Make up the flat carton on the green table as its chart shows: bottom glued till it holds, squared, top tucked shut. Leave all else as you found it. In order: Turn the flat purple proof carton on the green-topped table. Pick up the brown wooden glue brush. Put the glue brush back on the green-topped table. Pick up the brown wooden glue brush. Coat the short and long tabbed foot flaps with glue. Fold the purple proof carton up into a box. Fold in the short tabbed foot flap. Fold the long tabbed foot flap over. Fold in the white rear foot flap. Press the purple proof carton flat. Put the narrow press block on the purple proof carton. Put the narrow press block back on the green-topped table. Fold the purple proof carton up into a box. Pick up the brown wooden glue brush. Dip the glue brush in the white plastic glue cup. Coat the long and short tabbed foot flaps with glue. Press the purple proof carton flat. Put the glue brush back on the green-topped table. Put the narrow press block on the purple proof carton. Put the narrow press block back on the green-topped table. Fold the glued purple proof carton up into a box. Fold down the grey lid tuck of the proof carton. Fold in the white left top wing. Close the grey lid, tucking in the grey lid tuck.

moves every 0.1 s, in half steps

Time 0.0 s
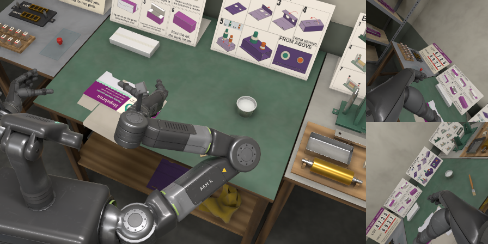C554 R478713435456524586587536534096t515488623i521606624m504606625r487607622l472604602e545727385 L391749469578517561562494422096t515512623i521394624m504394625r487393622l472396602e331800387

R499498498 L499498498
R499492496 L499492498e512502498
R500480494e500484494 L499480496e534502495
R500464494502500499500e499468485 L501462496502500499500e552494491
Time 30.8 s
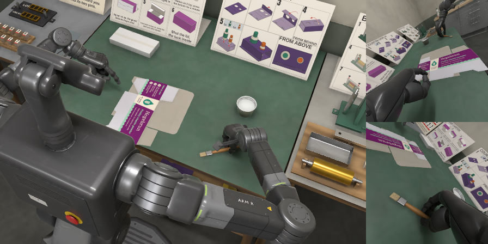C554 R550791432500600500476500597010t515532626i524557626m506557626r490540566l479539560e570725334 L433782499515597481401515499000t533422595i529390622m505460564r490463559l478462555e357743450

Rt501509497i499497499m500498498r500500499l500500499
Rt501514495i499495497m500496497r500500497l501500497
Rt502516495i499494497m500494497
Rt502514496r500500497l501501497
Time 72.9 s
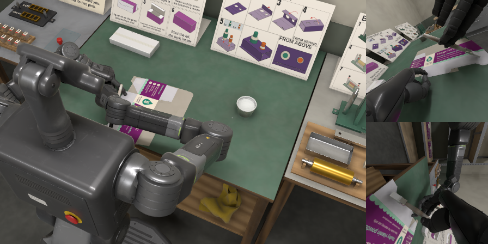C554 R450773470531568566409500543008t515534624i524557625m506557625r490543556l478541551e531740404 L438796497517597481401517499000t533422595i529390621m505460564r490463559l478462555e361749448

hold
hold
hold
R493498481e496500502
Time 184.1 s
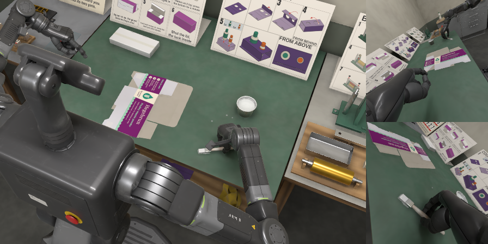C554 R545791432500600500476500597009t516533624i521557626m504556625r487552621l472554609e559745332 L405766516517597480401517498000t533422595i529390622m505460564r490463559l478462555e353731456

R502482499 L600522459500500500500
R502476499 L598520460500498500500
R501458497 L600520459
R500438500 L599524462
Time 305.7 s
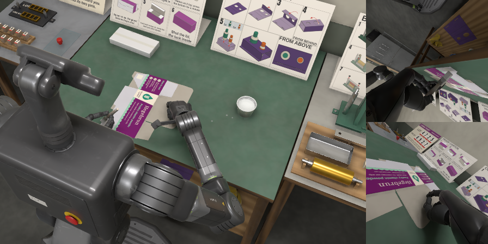C554 R501797464491598519486480597000t532578595i529610621m505540564r490538559l478537554e537765359 L445775452571500570446436555008t515465624i520441625m504444625r487449621l472446609e328746402

L516504510
L509508505t499488496
L503512501
L501512502
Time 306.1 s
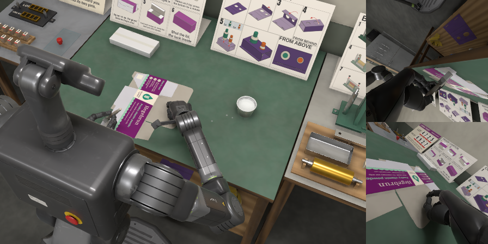C554 R501797464491598519486480597000t532578595i529610621m505540564r490538559l478537554e537765359 L446776453571500570446436555008t515465624i520441625m504444625r487449621l472446610e330749403

L503508501
L506504499
L508500498
L508500498
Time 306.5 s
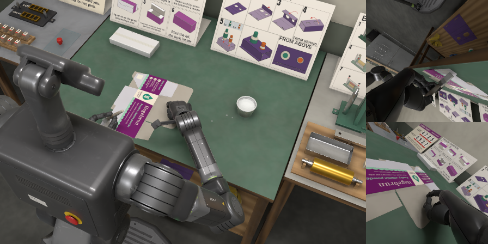C554 R501797465491598519486480597000t532578595i529610621m505540564r490538559l478537554e537765359 L447777453571500570446436555008t514466624i520442625m504443625r487449621l472446609e330750402

L508498498
L510500498
L510498498
L508500498
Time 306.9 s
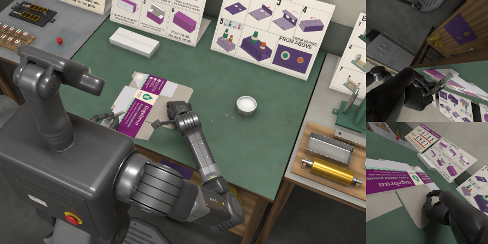C554 R501797464491598519486480597000t532578595i529610621m505540564r490538559l478537554e537765359 L448777452571500570446436555008t514466624i520442625m504443625r487449621l472446609e332751401

L507500497
L507500497
L510500498
L508500498
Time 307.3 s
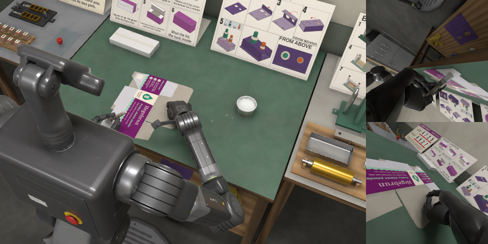C554 R501797464491598519486480597000t532578595i529610621m505540564r490538559l478537554e537765359 L449777452571500570446436555008t514466624i520442625m504443625r487449621l472446610e333753401

L508500498
L508498498
L510498498t502488496i500506498
L508500498
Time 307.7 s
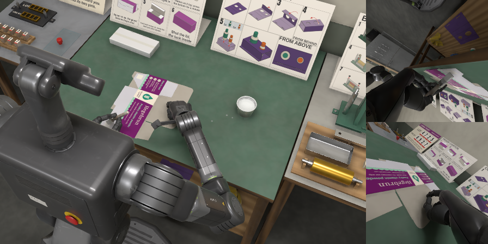C554 R501797464491598519486480597000t532578595i529610621m505540564r490538559l478537554e537765359 L451777451571500570446436555008t515466624i521442625m504443625r487449621l472446609e334754400

L508500498
L506498499
L504492500
L499486503
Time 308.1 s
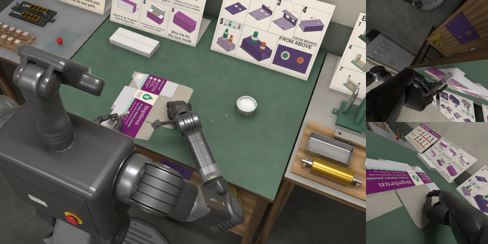C554 R501797464491598519486480597000t532578595i529610621m505540564r490538559l478537554e537765359 L451777451571500570446436555008t515466624i521442625m504444625r487449621l472446610e335755399

L497480504
L491480504e494494496
L470486512e472468507
L452490521e453440522
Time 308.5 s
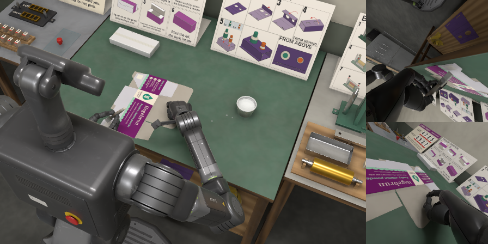C554 R501797464491598519486480597000t532578595i529610621m505540564r490538559l478537554e537765359 L448773452571500570446436555008t515466624i521442625m504444625r487449621l472446610e333753400

L460494519e457444527
Le480472514
L499500503
hold
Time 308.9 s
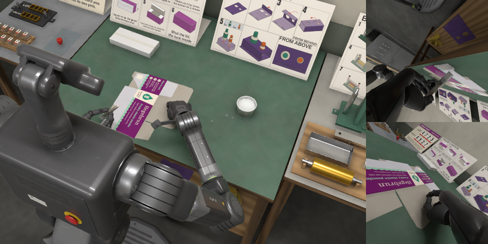C554 R501797465491598519486480597000t532578595i529610621m505540564r490538559l478537554e537765359 L444773454571500570446436555008t515466624i521442625m504444625r487449621l472446610e327746403

hold
hold
L512504503
L520510506
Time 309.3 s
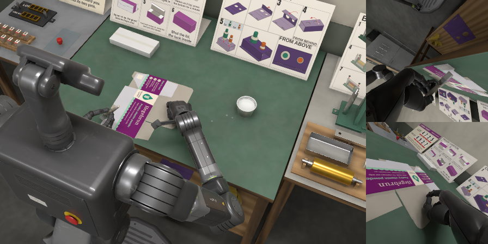C554 R501797464491598519486480597000t532578595i529610621m505540564r490538559l478537554e537765359 L445774454571500570446436555008t515466624i521442625m504444625r487449621l472446610e328746403

L520514506
L511514504
L503512501
Ri499496501 L500510500
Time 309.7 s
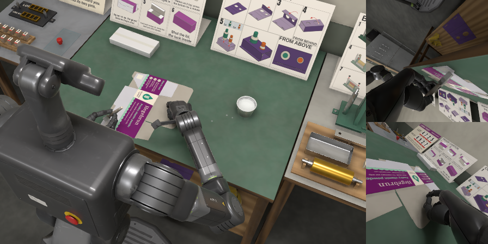C554 R501797465491598519486480597000t532578595i529610621m505540564r490538559l478537554e537765359 L447776455571500570446436555008t515466624i521442625m504444625r487449621l472446609e330749403

L504508498
L506504499
L508500498
L508500498
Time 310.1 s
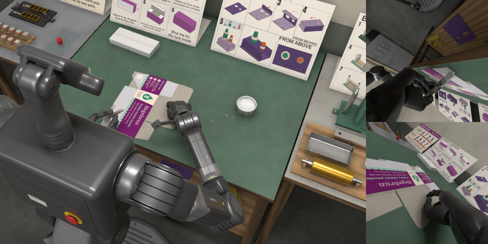C554 R501797464491598519486480597000t532578595i528610621m505540564r490538559l478537554e537765359 L447777454571500570446436555008t515466624i521442625m504444625r487449621l472446609e331750403

L510498498
L510500498
L508500498
Ri500496502 L508500498
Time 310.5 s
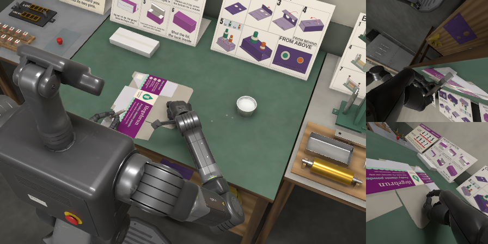C554 R501797464491598519486480597000t532578595i528610621m505540564r490538559l478537554e537765359 L449777454571500570446436555008t515466624i521442625m504444625r487449621l472446609e332752402

L508500498
L510498498
L508498498
L508498498
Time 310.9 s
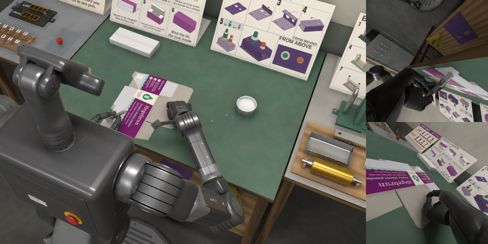C554 R501797464491598519486480597000t532578595i529610622m505540564r490538559l478537554e537765359 L450777453571500570446436555008t515466624i521442625m504444625r487449621l472446609e334754401

L508500498
Ri500495501 L510500498
L508500498
L508500498
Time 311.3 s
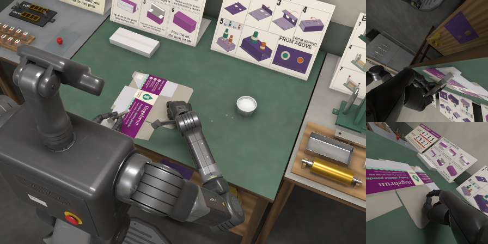C554 R501797464491598519486480597000t532578595i529610621m505540564r490538559l478537554e537765359 L451777453571500570446436555008t515466624i521442625m504444625r487449621l472446610e335755401

L508500498
L508498498
L504492498
Ri500495502 L498486501
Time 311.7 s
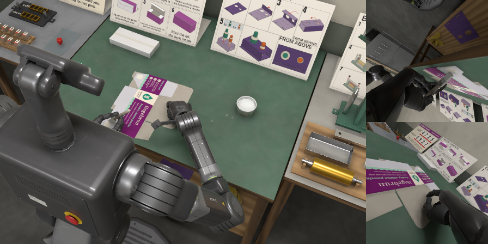C554 R501797464491598519486480597000t532578595i529610621m505540564r490538559l478537554e537765359 L452776452571500570446436555008t515466624i521442625m504444625r487449621l472446609e336756400

L495482503
L492480506
L473484513
L454490520
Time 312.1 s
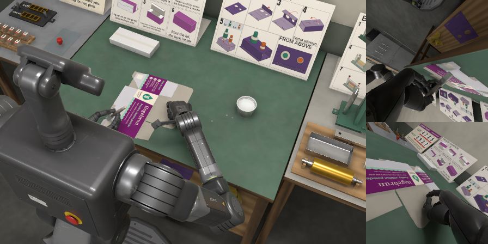C554 R501797464491598519486480597000t532578595i529610621m505540564r490538559l478537554e537765359 L448773454571500570446436555008t515466624i521442625m504444625r487449621l472446609e333753402

L460496519
L480498509
hold
hold
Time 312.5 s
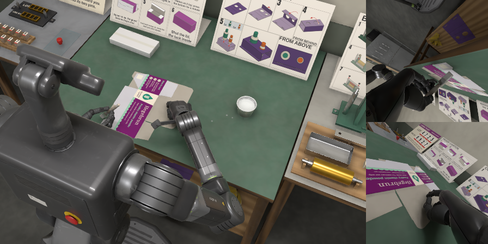C554 R501797465491598519486480597000t532578595i529609621m505540564r490538559l478537554e537765359 L444773455571500570446436555008t515466624i521442625m504444625r487449621l472446610e328745406

Ri499496502
hold
L503498501
R500500500 L503480501e504508489
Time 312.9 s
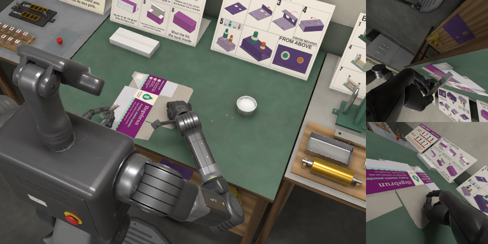C554 R501796464491598519486480597000t532578595i528610622m505540564r490538559l478537554e537765359 L444773455571500570446436555008t515466624i521442625m504444625r487449621l472446609e328746406

R499492498i500496501 L503458501500498500500e502506490
R505472496i500497501 L507444501491496500500e508512494
R513452490i500497501 L512446503478494500500e518520505
R535436475i500501500 L520460504467492496500e529532510
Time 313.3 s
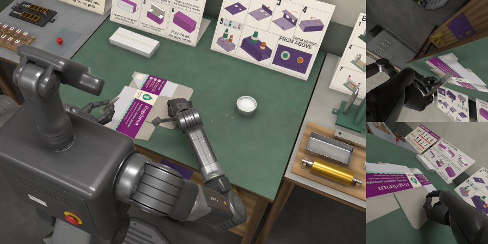C554 R502791463491598519486480597000t532578595i528606623m505540564r490538559l478537554e539764360 L446764456570506572444441559008t515466624i521442625m504444625r487449621l472446609e329748405

R555438456i500503499 L523476507463490496500e536538514
R571438444 L525486506460488495500e541540516
R572440442 L525488506458488496500e543538520
R572440442 L523490507458490496500e542536522
